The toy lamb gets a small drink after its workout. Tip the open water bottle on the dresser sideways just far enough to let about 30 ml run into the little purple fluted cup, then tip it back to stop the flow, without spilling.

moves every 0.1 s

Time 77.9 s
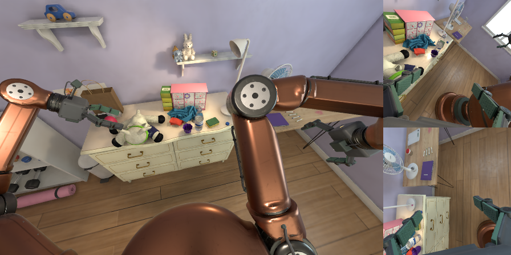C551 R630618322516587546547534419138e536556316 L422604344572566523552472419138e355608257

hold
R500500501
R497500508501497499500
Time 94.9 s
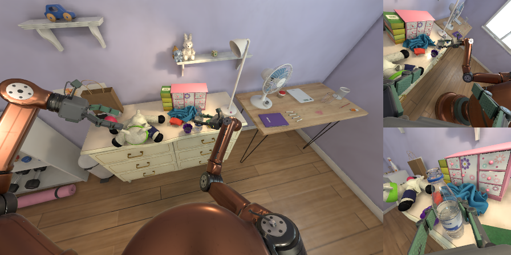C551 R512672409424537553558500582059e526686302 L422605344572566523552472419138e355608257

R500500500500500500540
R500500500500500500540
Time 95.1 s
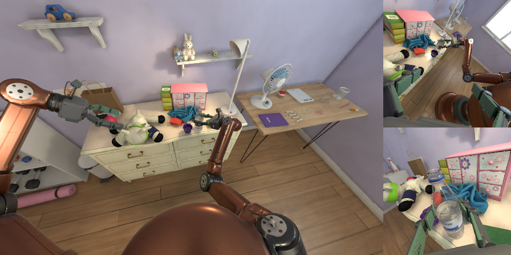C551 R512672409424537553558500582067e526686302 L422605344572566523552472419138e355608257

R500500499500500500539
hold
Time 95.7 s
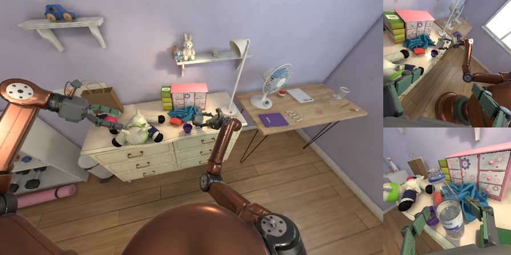C551 R512672409424537553558500582102e526686302 L422605344572566523552472419138e355608257

R507496496
R514492490
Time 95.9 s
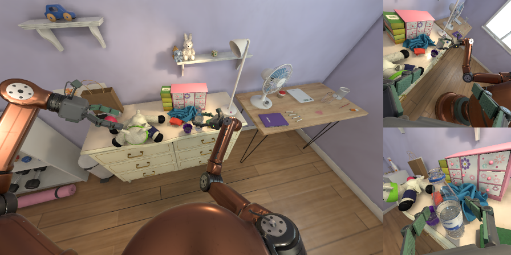C551 R512672408424537553558500582102e526686302 L422605344572566523552472419138e355608257

R525486483
R534480476e516505502
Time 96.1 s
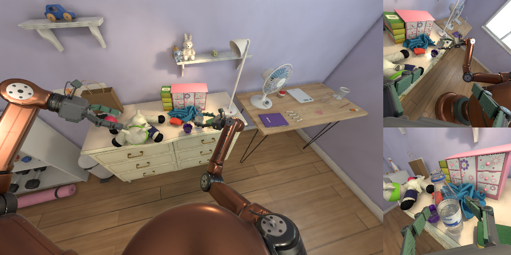C551 R516670406424537554558500582102e527687302 L422605344572566523552472419138e355608257

R543474470e532511503
R547469467e550517502
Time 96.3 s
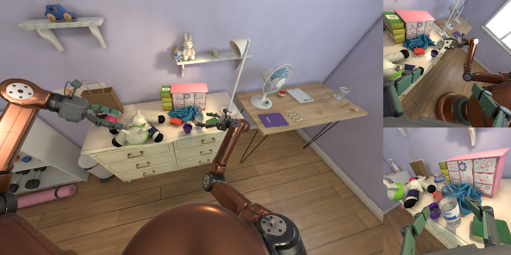C551 R521667403425537554558500581102e530688302 L422605344572566523552472419138e355608257

R546467467e561518502
R542466469e564515502
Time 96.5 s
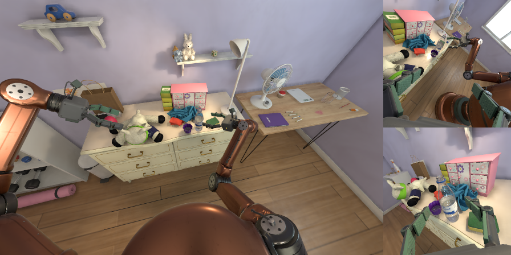C551 R530661397425538554559500581102e538691302 L422605344572566523552472419138e355608257

R534469474e559510502
R526475480e550506501
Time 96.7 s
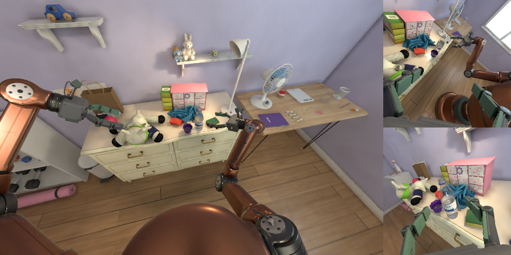C551 R534657393425538554559500581102e548693303 L422604343572566523552472419138e355608257

R516484487e535503500
hold
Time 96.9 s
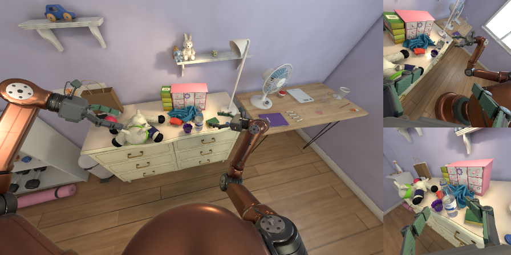C551 R538654391425538554558500581102e554693303 L422604344572566523552472419138e355608257

hold
hold
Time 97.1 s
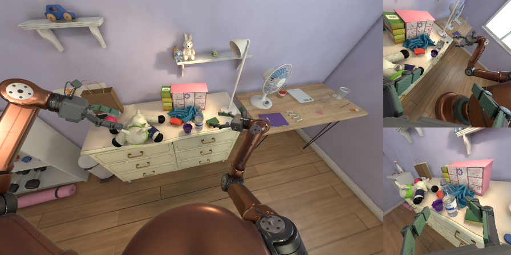C551 R538653390424538554558500582102e556694303 L422604344572566523552472419138e355608257

hold
hold
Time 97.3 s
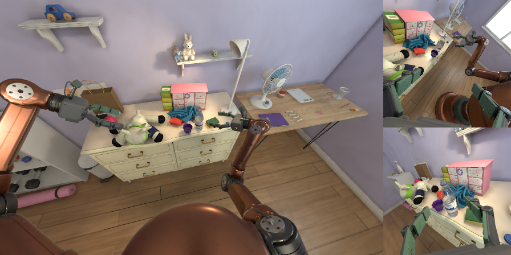C551 R538653390424538553558500582102e556693303 L422605344572566523552472419138e355608257

hold
hold
